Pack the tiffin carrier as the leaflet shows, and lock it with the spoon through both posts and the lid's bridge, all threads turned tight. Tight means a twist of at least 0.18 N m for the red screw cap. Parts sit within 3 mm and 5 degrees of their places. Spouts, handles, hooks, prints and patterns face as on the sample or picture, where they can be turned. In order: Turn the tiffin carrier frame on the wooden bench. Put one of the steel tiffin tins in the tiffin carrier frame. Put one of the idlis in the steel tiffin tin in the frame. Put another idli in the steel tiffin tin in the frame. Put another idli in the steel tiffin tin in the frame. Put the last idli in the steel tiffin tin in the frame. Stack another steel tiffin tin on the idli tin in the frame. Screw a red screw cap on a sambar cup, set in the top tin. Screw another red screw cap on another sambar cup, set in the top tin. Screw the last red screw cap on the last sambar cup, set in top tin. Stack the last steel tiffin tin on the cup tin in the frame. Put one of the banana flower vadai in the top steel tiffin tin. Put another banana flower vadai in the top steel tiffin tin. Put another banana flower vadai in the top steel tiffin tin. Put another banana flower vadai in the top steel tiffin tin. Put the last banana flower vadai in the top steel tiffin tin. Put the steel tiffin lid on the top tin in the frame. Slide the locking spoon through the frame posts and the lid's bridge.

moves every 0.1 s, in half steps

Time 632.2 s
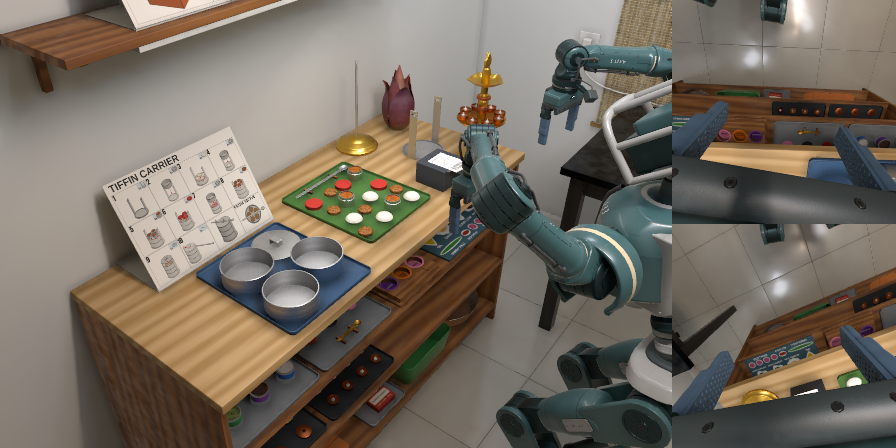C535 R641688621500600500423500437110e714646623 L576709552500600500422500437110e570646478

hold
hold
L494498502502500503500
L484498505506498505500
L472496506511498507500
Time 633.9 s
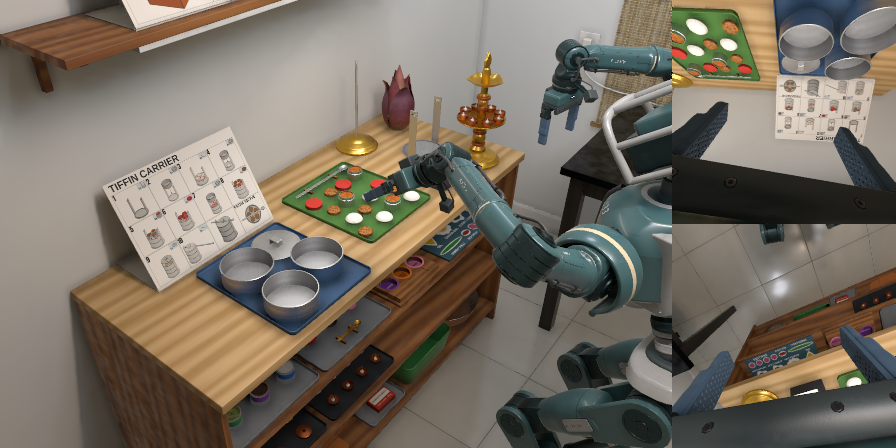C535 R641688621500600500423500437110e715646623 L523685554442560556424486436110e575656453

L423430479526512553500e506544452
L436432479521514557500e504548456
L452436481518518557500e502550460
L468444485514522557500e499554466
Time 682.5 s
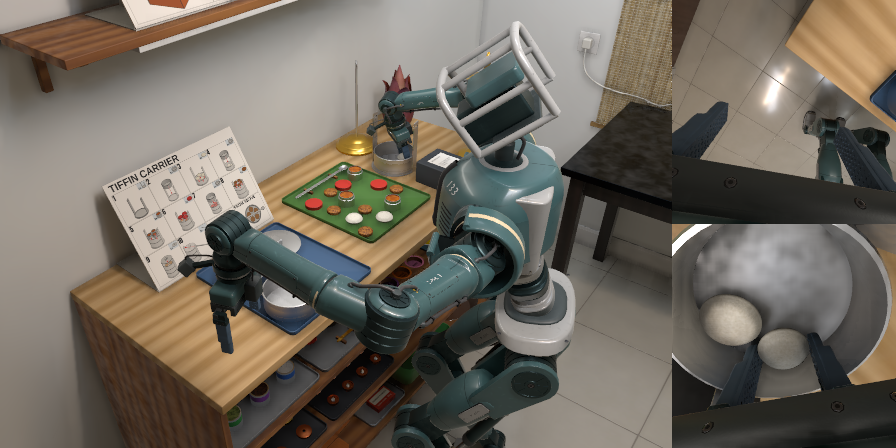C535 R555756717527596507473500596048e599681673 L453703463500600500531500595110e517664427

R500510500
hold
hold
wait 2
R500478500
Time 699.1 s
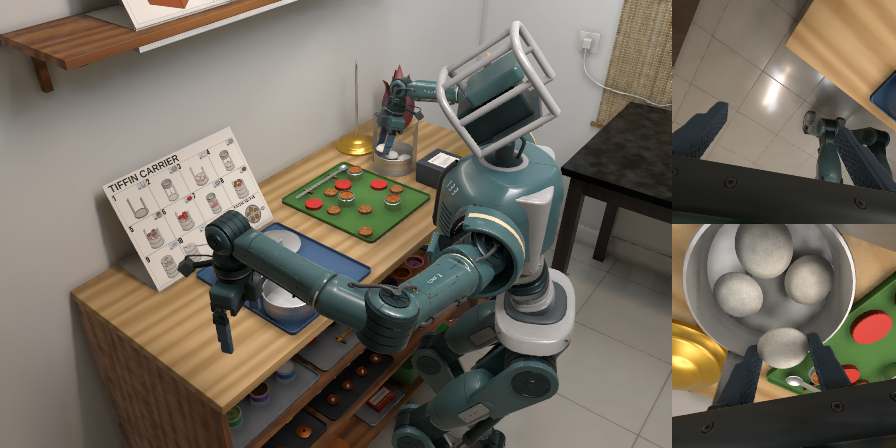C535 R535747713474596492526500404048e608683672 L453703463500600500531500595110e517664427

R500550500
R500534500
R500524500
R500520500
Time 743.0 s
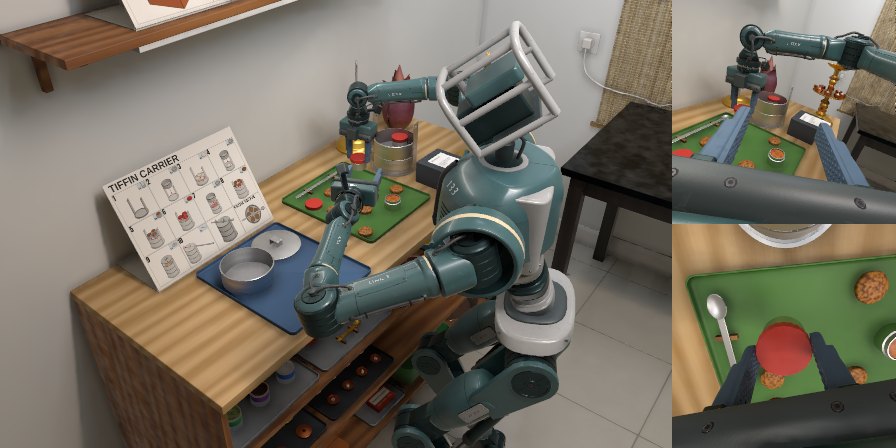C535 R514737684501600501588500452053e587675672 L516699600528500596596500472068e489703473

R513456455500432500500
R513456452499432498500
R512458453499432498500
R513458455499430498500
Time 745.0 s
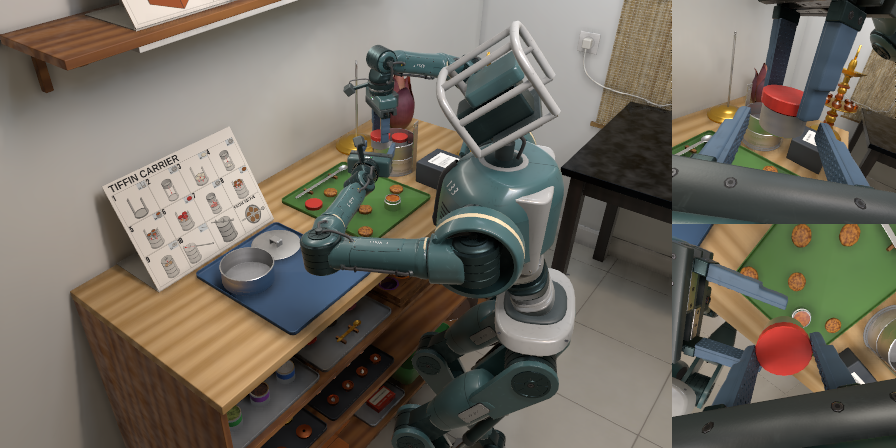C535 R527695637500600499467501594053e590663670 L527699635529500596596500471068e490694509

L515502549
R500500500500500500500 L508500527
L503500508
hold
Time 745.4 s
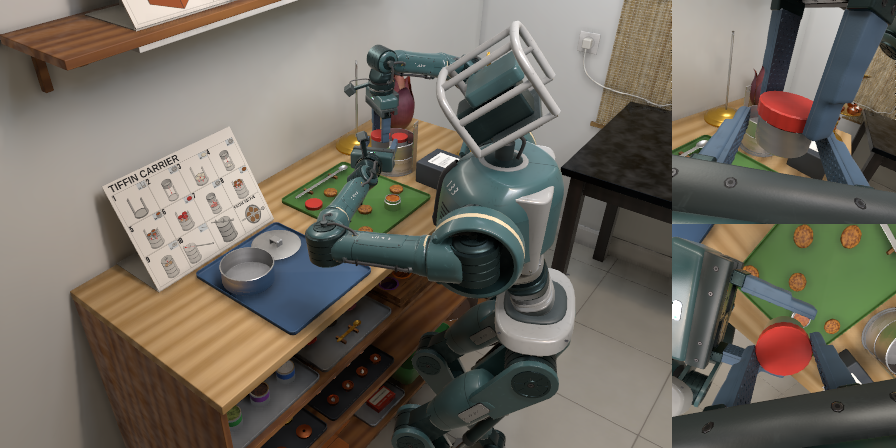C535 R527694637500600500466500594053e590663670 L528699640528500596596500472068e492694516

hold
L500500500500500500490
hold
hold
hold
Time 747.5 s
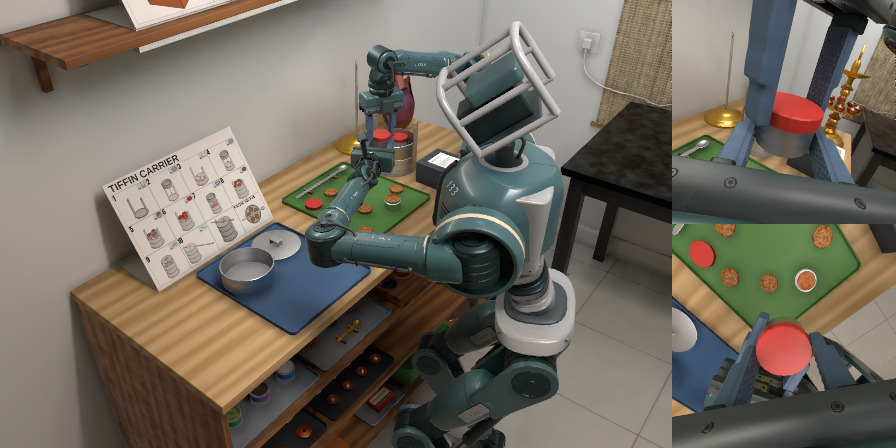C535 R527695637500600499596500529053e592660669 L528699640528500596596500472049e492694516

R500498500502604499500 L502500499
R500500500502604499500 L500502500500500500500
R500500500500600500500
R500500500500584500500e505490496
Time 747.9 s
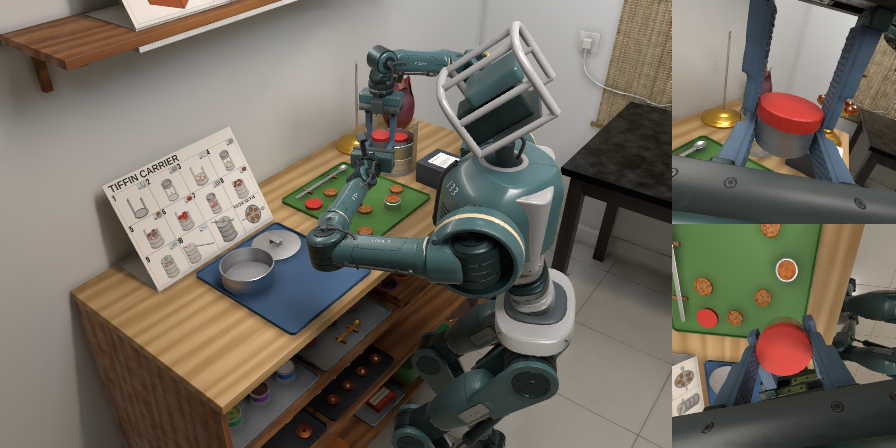C535 R527695637501600499591499458053e592659669 L529699640530500595595500470049e492697516

R498498501501568502500 L498500501
R497498502503544500500
hold
hold
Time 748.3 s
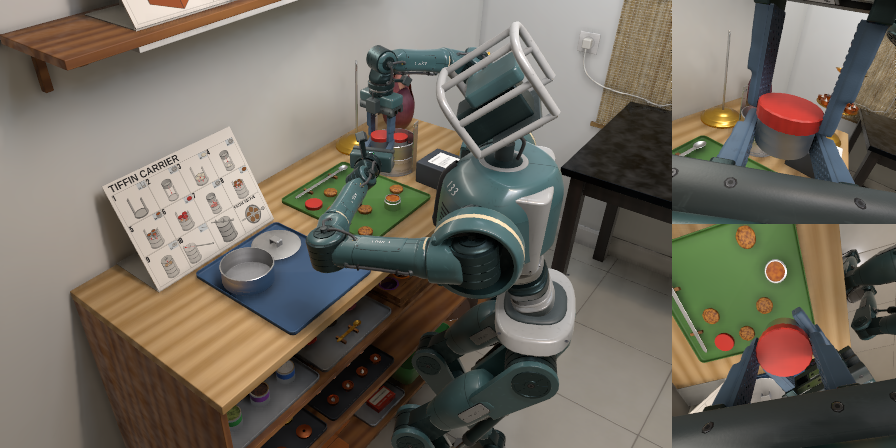C535 R527695637501600500574499433053e592657668 L528699640530500595595500470049e492697516

hold
L500500500500496500519
hold
hold
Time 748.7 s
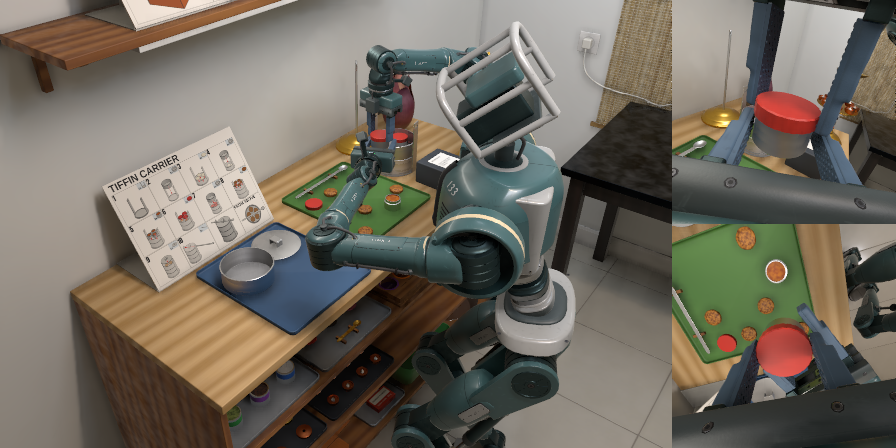C535 R527695637501600500573499431053e592657668 L529699640530500595595500470058e492696516

hold
hold
hold
R502500499498500501500 L497500490
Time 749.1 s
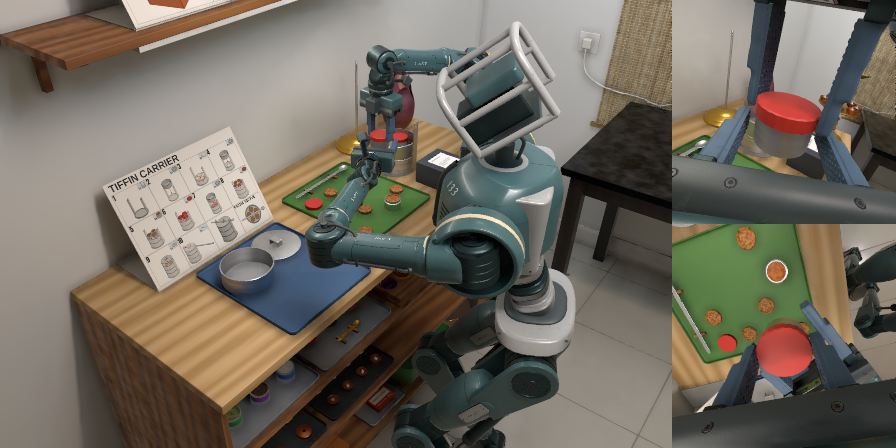C535 R527695637501600500573500431053e592657668 L528699640529500596596500471068e492695516

L490500470
R502502509500494500500 L480500445
R502506522500482500500 L476500423
R505512542500468500500 L470500409
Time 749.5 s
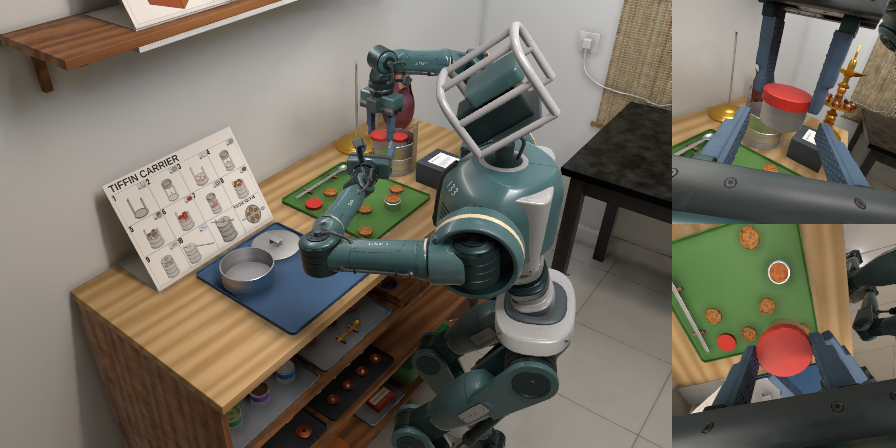C535 R527696639500600499577500436053e594659669 L525699629528500596596500472068e488694505

R508518562500452500500 L469500405
R509524577500440500500 L469500405
R508528585502434499500 L469500405
R508528585503434500500 L472500418
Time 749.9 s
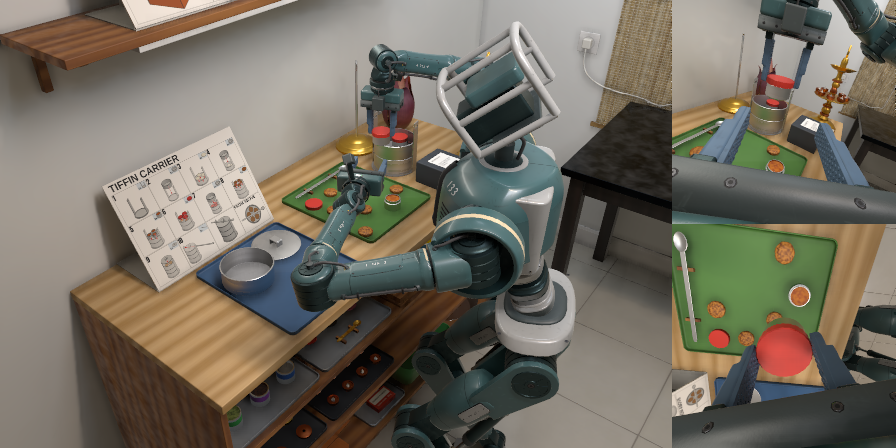C535 R529701655501600499596499472053e599666671 L519699609528500596596500472068e487698483

R509528587501432502500 L479500438
R510528588500430500500e522518503 L488500461
R511526585500432500500
R509526587501432502500
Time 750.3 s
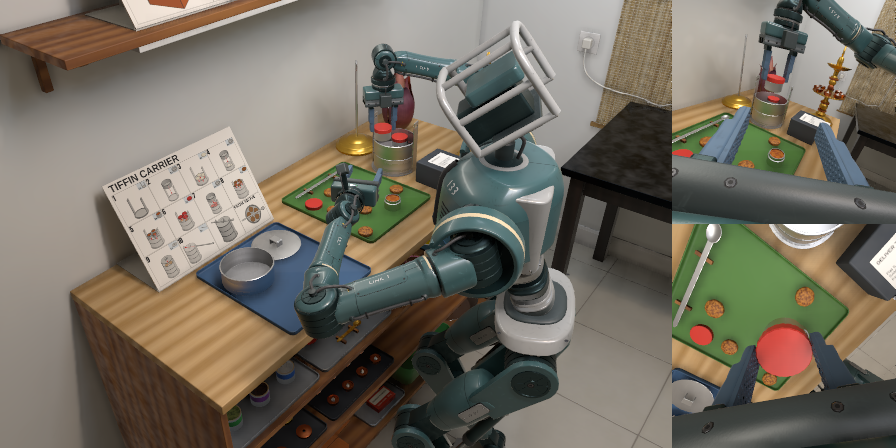C535 R531706671501600499599500515053e603671672 L516699600528500596596500472068e489703473

R509528587503432500500
R508526585502432499500 L500500500
R509526584500432500500
R509528584501432502500
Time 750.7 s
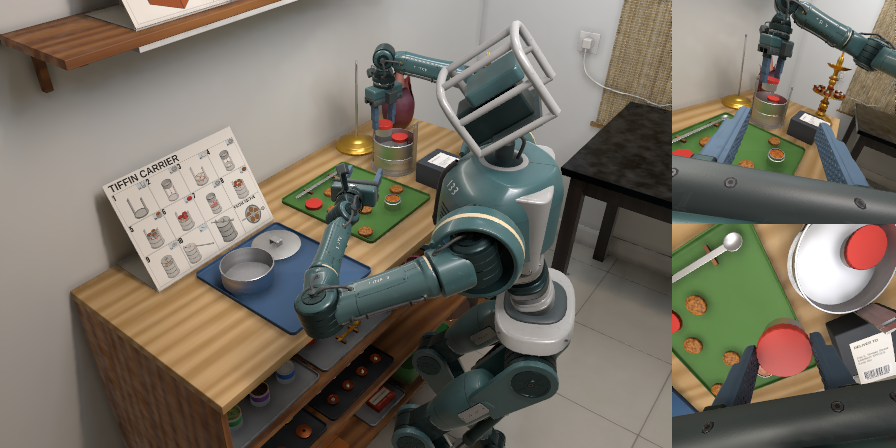C535 R533713691501600499576500565053e603673672 L516699600529500596596500471068e489703473

R509530587501432502500
R507532584500434500500
R508534579502436499500e474492500
R506536564503448500500
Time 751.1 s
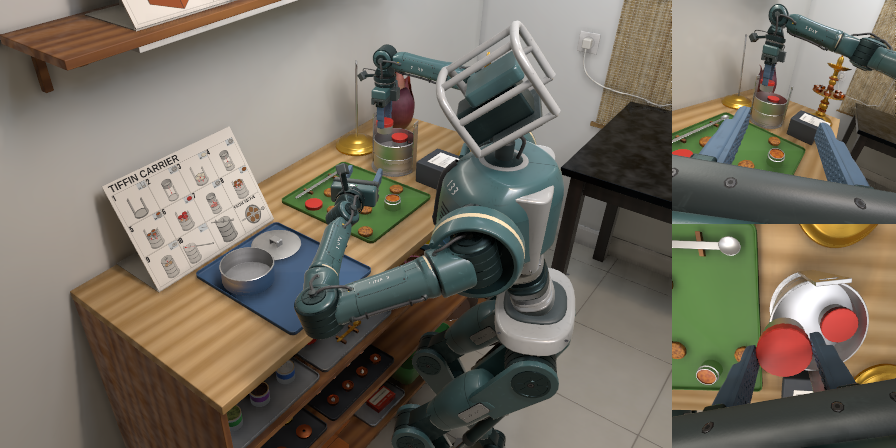C535 R536720709501600499537500593053e599673672 L516699600529500596596500471068e489703473

R502532542501466502500 L500500500
R502526522500482500500
R501512507500492500500
hold
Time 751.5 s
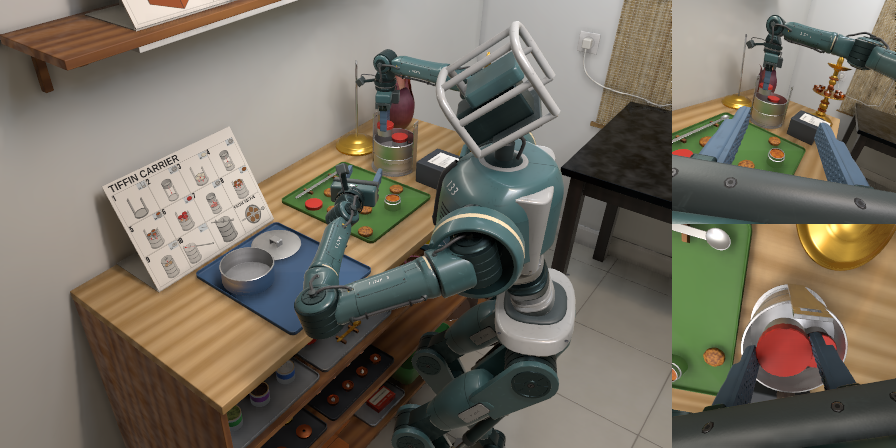C535 R536725716501600500521500598053e597673672 L516699600529500596596500471068e489703473

hold
hold
hold
R497520500
R496540501
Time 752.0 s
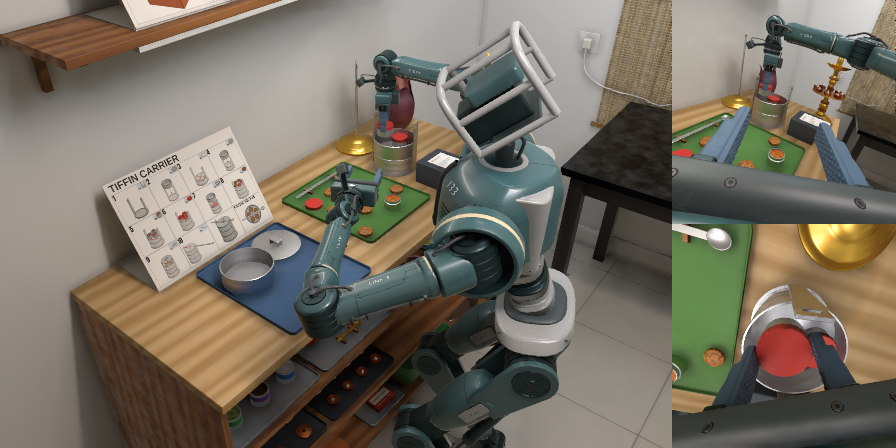C535 R536725715501600500520500598053e597674672 L516699600529500596596500471068e489703473

R497552500
R498548501
R500538500501500502500
R500526500
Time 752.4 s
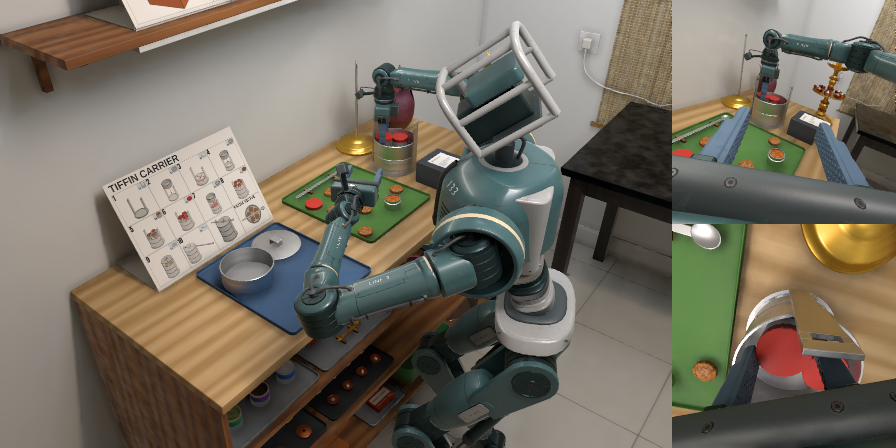C535 R536736716501600500520500598053e596676673 L516699600529500596596500471068e489703473

R502520499
R500516500500500500510
R500510500500500500505
hold
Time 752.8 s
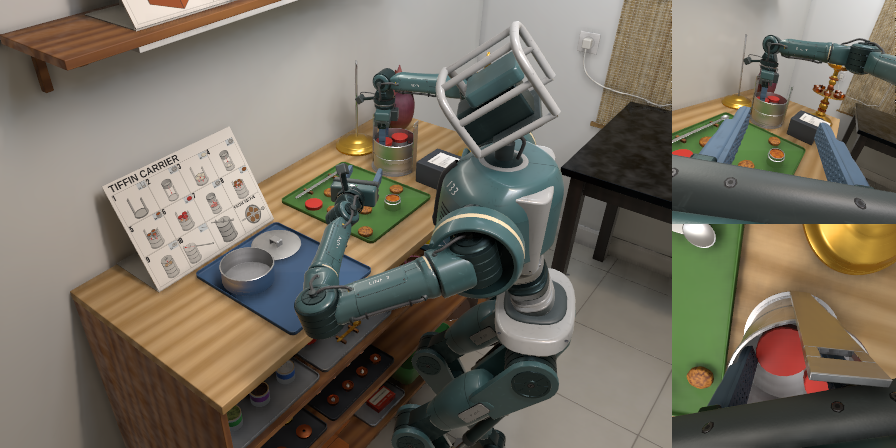C535 R536740716501600500520500598058e596677673 L516699600529500596596500471068e489703473

hold
hold
hold
R500476500
R499452498
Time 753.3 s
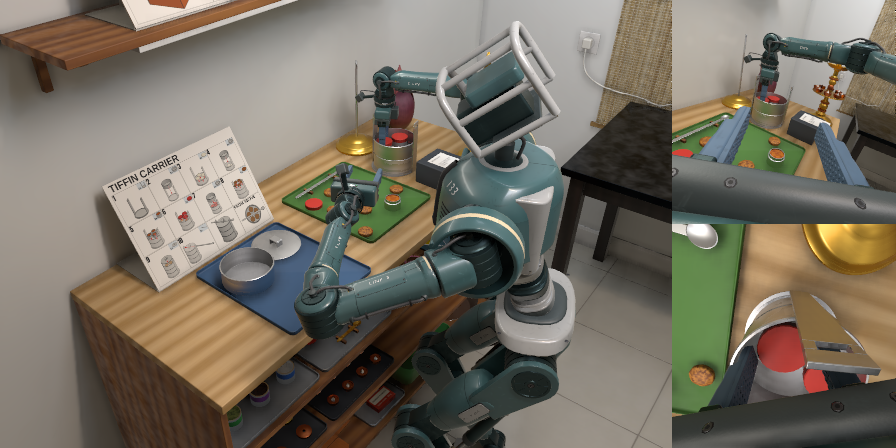C535 R536737715500600500520500598058e597677673 L516699600529500596596500471068e489703473

R494440482500492500500
R486444463499484498512
R477470437499472498500
R467498415500464500500e512494499
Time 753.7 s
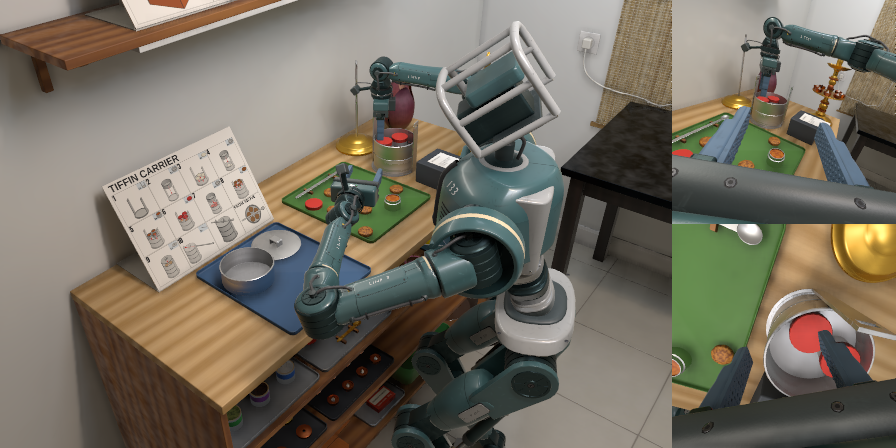C535 R532728705501600500505500600070e598675672 L516699600529500596596500471068e489703473

R464516401500458500500
R460522399500456500500
R452524406500456500500
R441526411497456500500
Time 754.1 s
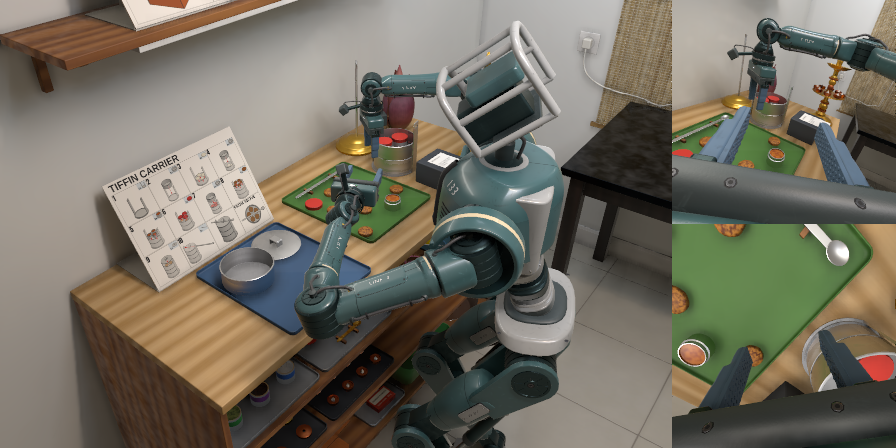C535 R524732687501600501477499597070e597674672 L516699600529500596596500471068e489703473

R433526420497454500500
R427526425500454500500e430486491
R419524431500454500500e418486485
R415524437498456501500e413488479
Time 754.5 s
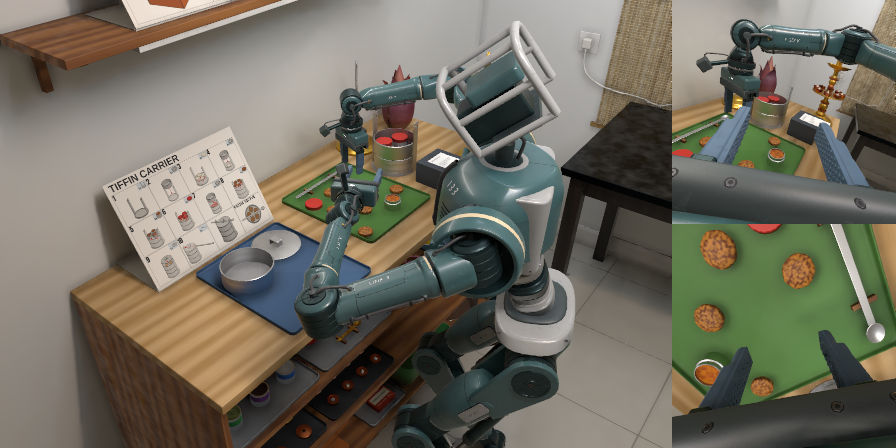C535 R506738669501600501442500582070e582672670 L516699600529500596596500471068e489703473

R410524443498456501500
R410524449500456500500
R409522451500458500500
R416522457500462503500
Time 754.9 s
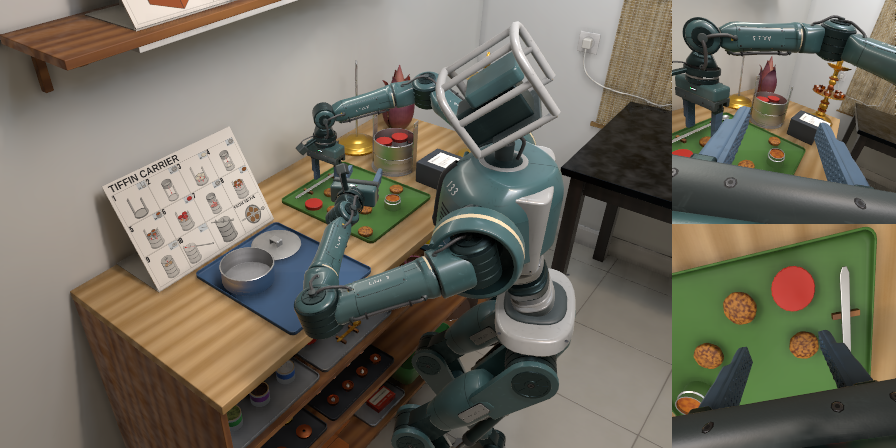C535 R487743658501600501420501559070e561672663 L516699600529500596596500471068e489703473

R431516467500470503500
R453510478500478500500
R475504491
R493502498
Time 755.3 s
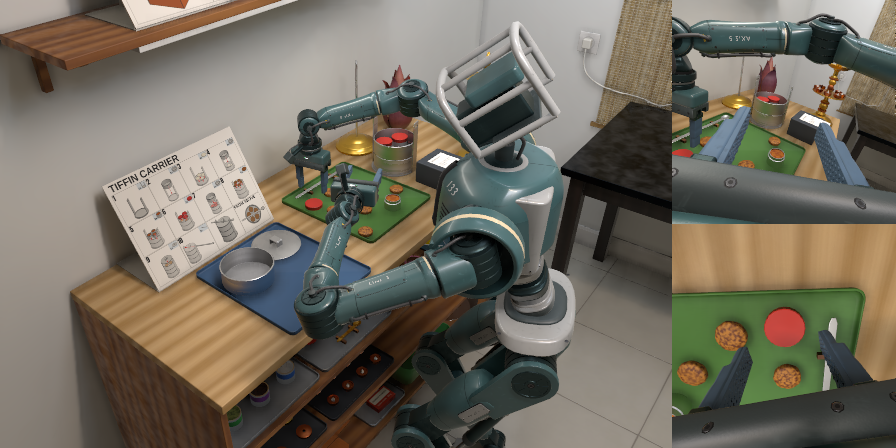C535 R478745654501600501412501548070e551675657 L516699600529500596596500471068e489703473

hold
hold
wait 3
R500500503
hold
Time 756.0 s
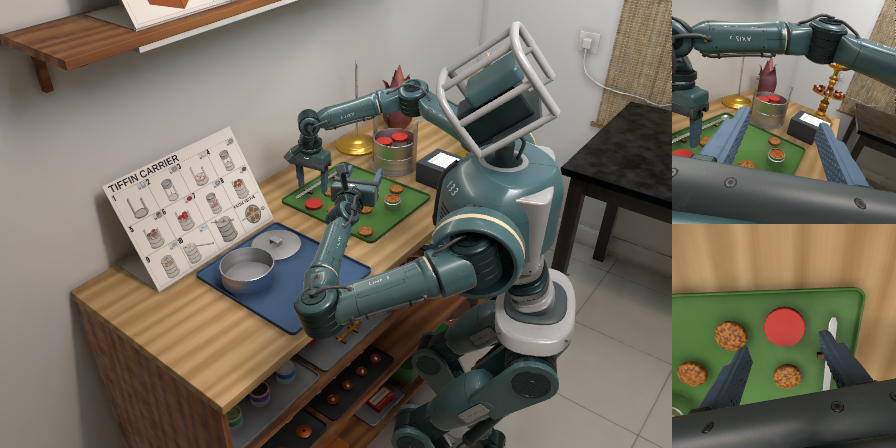C535 R478745654501600501412500548070e551675657 L516699600529500596596500471068e489703473

hold
R502500499
hold
R500508500
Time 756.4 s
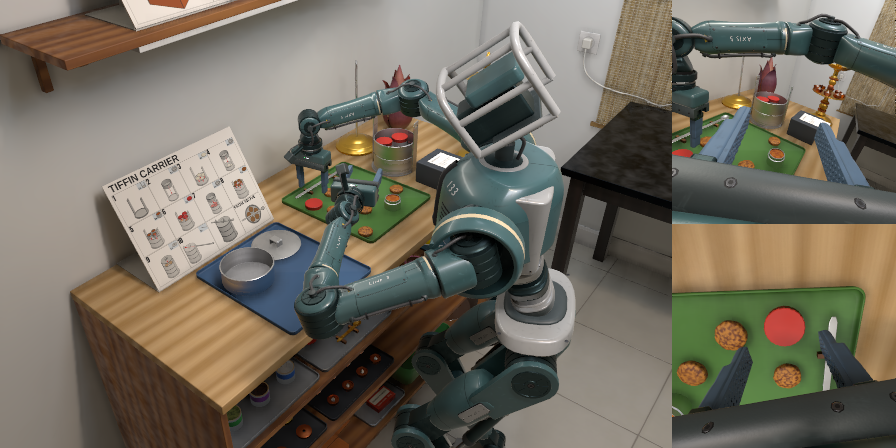C535 R478745655501600501412500548070e551675657 L516699600529500596596500471068e489703473

R500526500
R500544500
R500554500
R500550500
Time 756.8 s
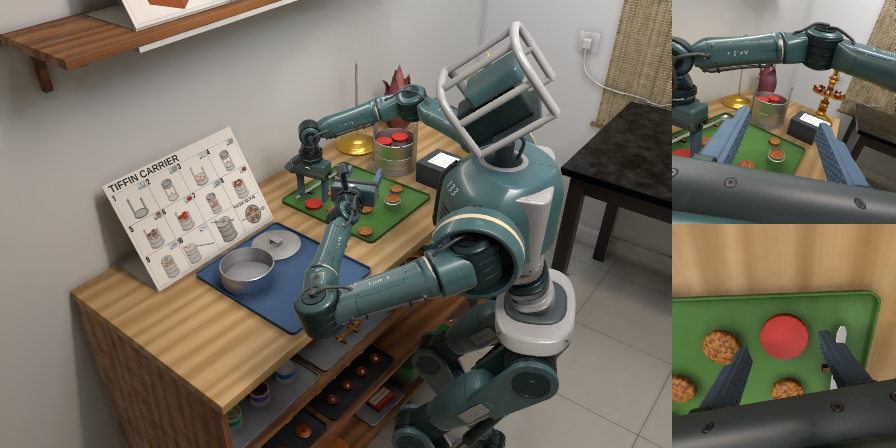C535 R478754655501600501413501548070e550679656 L516699600529500596596500471068e489703473

R500536500
R500522500
R500518500
R500514500501498502460
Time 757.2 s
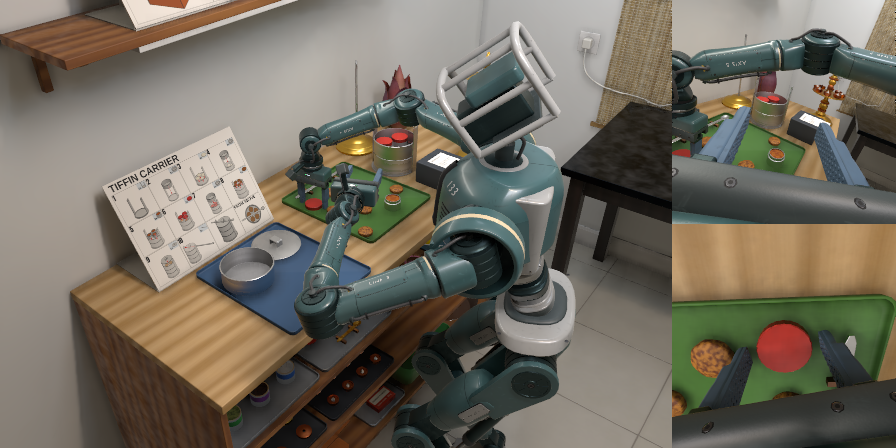C535 R478759655501600501412500548070e549682656 L516699600529500596596500471068e489703473

R500506500500498500460
R500500500500500500460
R500498500500500500460
R500500500500500500460
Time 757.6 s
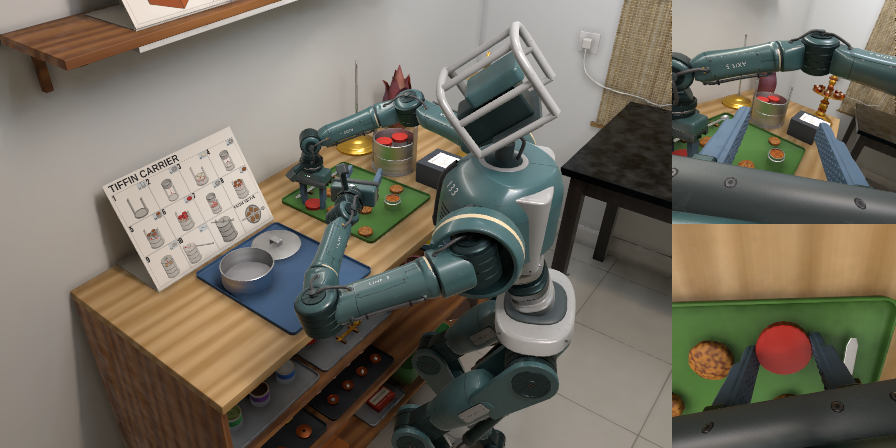C535 R478760655501600501412500548053e549682656 L516699600529500596596500471068e489703473

R500500500500500500490
R504490499500498500490
R510470500500496500490
R528456501500486500500
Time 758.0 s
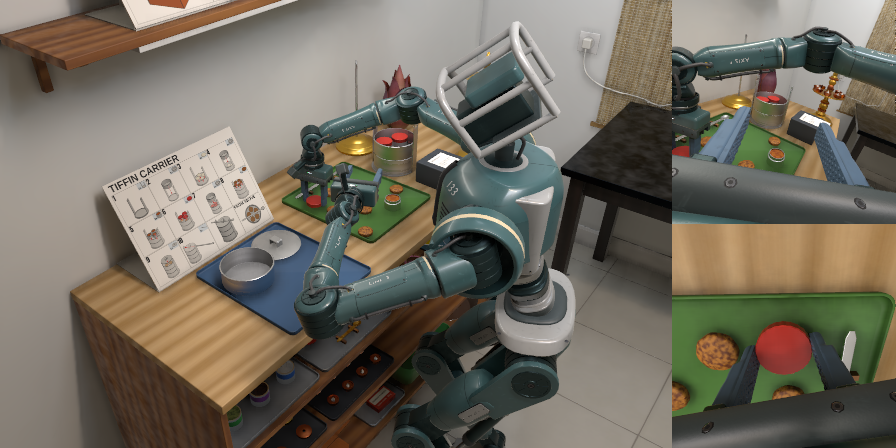C535 R480756655500600501411500546052e550680657 L516699600529500596596500471068e489703473

R557452499500468500500
R583456499500454500500e580466544
R596466499499446498500e591472543
R602474497499444498500
